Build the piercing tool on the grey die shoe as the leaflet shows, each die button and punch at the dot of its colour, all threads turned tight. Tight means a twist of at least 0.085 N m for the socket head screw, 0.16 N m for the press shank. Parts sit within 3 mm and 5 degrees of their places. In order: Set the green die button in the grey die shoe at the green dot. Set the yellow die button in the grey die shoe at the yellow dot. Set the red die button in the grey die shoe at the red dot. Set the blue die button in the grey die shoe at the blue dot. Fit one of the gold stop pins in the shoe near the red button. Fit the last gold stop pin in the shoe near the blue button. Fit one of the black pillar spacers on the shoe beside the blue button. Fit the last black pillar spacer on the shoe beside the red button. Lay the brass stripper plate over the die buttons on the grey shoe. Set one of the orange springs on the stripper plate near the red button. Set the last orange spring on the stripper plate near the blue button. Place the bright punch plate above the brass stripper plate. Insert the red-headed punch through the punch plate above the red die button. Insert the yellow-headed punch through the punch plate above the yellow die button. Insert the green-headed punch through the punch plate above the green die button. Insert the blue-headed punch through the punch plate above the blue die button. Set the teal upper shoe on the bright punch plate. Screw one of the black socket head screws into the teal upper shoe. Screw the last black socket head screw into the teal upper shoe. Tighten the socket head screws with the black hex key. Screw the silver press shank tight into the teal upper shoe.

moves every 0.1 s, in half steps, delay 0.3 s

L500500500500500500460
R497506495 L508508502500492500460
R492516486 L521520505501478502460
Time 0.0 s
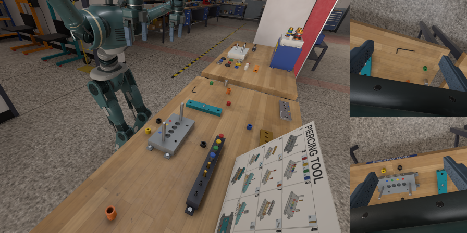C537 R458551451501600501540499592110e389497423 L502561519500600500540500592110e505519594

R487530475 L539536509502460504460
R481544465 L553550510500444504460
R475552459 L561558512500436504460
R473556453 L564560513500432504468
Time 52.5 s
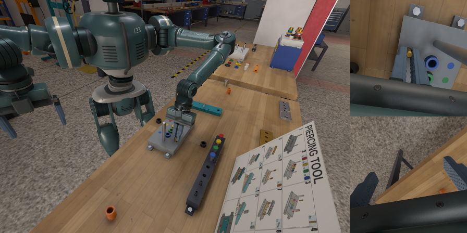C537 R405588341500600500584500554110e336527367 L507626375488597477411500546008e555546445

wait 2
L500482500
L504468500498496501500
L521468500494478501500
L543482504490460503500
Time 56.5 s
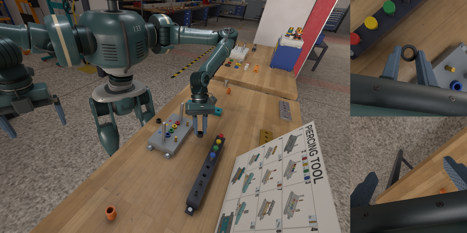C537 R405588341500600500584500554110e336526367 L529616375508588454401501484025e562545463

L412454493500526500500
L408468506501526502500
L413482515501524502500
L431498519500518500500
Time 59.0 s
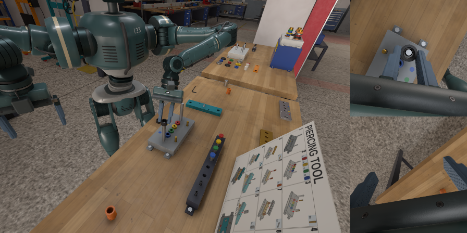C537 R405588341500600500584500554110e336528367 L494605376490588454402500520025e556537448

L498552501
L498552501e496526488
L500550500499500498500
L500544500
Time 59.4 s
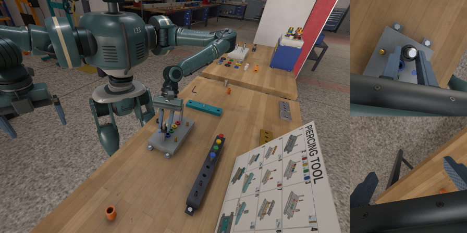C537 R405588341500600500584500554110e336528367 L494616376490588454402499520025e556543446

L501536502
L500522500
L500510500
hold
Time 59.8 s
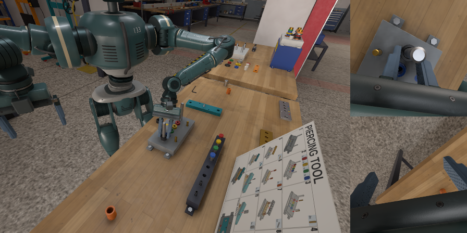C537 R405588341500600500584500554110e336527367 L494626376491588454402500520025e555550444

hold
L500504500502502499510
hold
hold
L498498501
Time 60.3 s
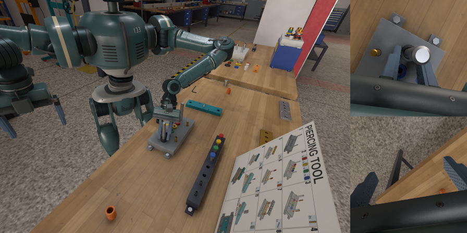C537 R405588341500600500584500554110e336527367 L494628376491588454402500520025e555552444

hold
hold
hold
L500478500
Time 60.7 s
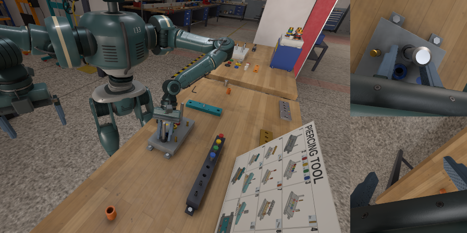C537 R405588341500600500584500554110e336527367 L494628376491588454402501521035e555552443

L500452500
L502428499e503452510
L500414500e502442512
L498414501501512502500e505444522
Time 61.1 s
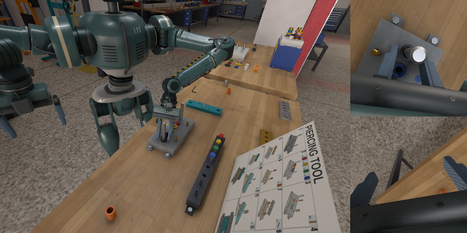C537 R405588341500600500584500554110e336527367 L494625376491588454402501521035e555551444

L497426504501526502500e506452528
L494446510500546500500
L488468520500562500500
L487488530500570500500
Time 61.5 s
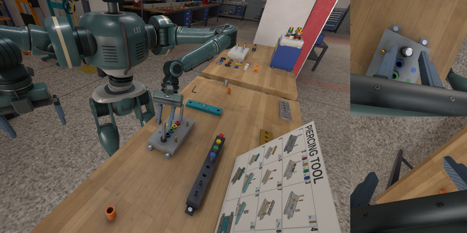C537 R405588341500600500584500554110e336527367 L493607376487588455404500527035e556539447

L486500537500572500500
L487512543500572500500
L487520548500572500500
L486528553500572500500
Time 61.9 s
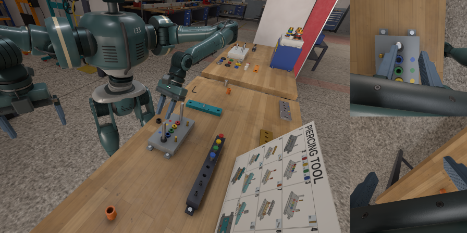C537 R405588341500600500584500554110e336528367 L491601381469589465426500567035e558536454

L486532558500572500507
L486534558500572500500
L488534559500572500500e494522485
Re500498500 L489536556500572500500e494518480
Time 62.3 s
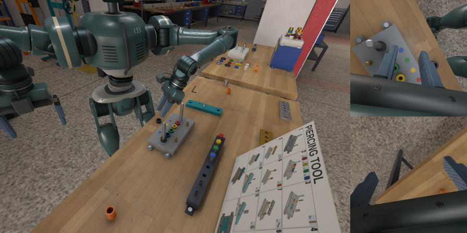C537 R405588341500600500584500554110e336528367 L488607393455589489476500597041e560545457

L492538552500570500500e493522474
L493540547500570500500e486522466
L498544542502570499500e484526461
L498546535500570500500e483520459
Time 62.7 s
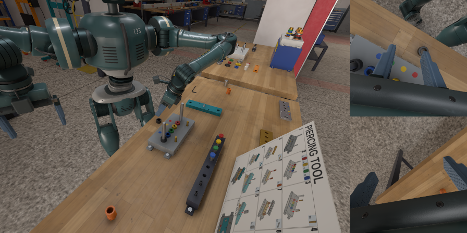C537 R405588341500600500584500554110e336528367 L486613404455588511523500597042e560548455

L500546530501566502500
L502536517500552500500
L502528508500538500500
L502516504500520500500
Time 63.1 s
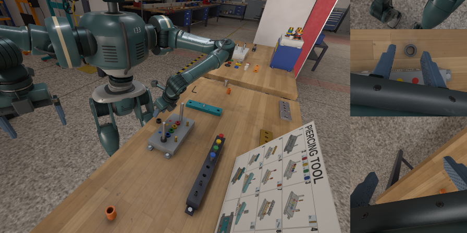C537 R405588341500600500584500554110e336527367 L485623413466588532569500573042e556553447

hold
hold
hold
L500514500
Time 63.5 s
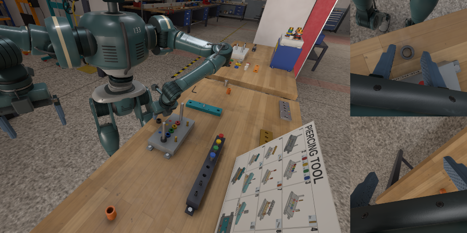C537 R405588341500600500584500554110e336527367 L486628415474588540584500554042e553557441

L498528501
L498534501
L500530500
L500518500
hold
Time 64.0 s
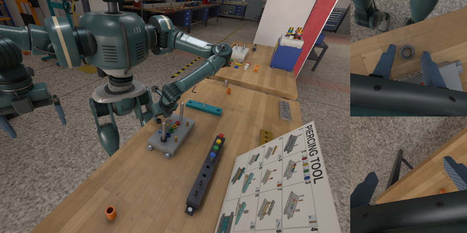C537 R405588341500600500584500554110e336527367 L486631415474588540584500555042e553558441

hold
L500500500500500500473
hold
hold
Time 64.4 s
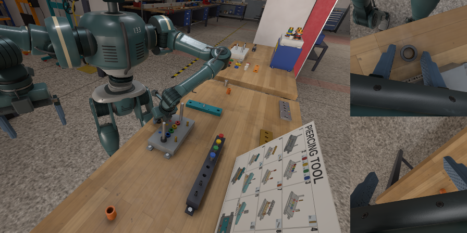C537 R405588341500600500584500554110e336527367 L485635415474588539584500555042e552561441

hold
hold
hold
hold
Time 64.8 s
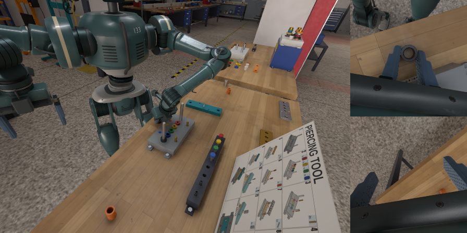C537 R405588341500600500584500554110e336527367 L485635415474588539584500555026e552561441

hold
L500482500500496500500
L499460498500488500500
L501436497500470500500
L503422496500452500500e527454547
L509414495500440500500
L516416496500438500500
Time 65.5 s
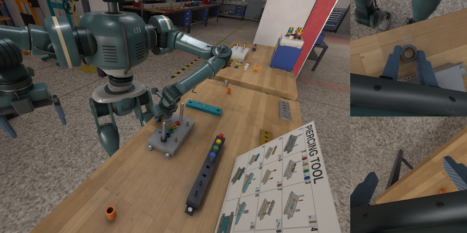C537 R405588341500600500584500554110e336527367 L485631415473588538581500558025e553559442

L529422496500436500500
L543432495500436500500
L562446496501436502500
L576460498501438502500
